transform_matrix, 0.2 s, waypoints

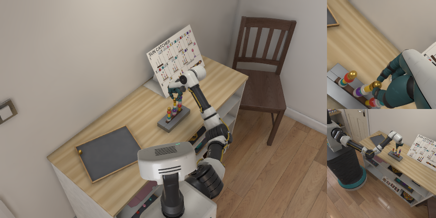R 523 -559 969, -1 0 -100, 97 23 -1, 3, tips 15 34 124, 15 60 126, 6 45 62, -10 43 56, -22 42 51. Base. Camera -227 303 2063, 48 -50 -72, -72 -70 0
matrix: -0.232 0.973 -0.005 0.523 0.973 0.232 -0.002 -0.559 0.000 -0.005 -1.000 0.969; gripper: 0.003; thumb: 0.015 0.034 0.124; index: 0.015 0.060 0.126; middle: 0.006 0.045 0.062; ring: -0.010 0.043 0.056; little: -0.022 0.042 0.051
base: 0.000 0.000 0.000

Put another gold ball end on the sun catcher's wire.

matrix: -0.232 0.973 -0.005 0.523 0.973 0.232 -0.001 -0.560 0.000 -0.005 -1.000 0.969; gripper: 0.000; thumb: 0.016 0.043 0.122; index: 0.017 0.052 0.123; ring: -0.010 0.043 0.055
